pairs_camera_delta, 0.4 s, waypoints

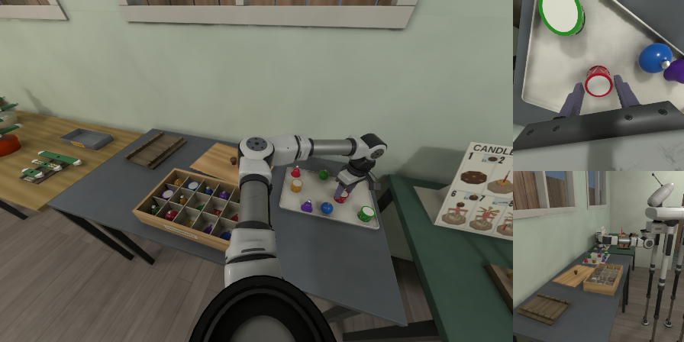R 346 85 681, -1 71 70, -90 30 -33, 53. Base. Camera 583, 0 -72 -70

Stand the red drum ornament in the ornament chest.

position x=+0 y=+3 z=+3 grip=-3 | base forward=+0 left=+0 turn_left=+0.0
